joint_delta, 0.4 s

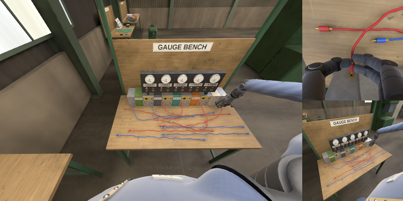R joints 81 72 -115 72 -45 5 10, 708 -840 50, 21 -3 -98, 12 99 0, 2, tips 0 -14 160, 15 8 159, -15 14 161. Torso joints 918. Base. Camera 135 -23 883, 67 -9 -73, -14 -99 -1

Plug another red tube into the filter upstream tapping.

R496491503486506505495498t500512492i500494497m500488494 B500500500
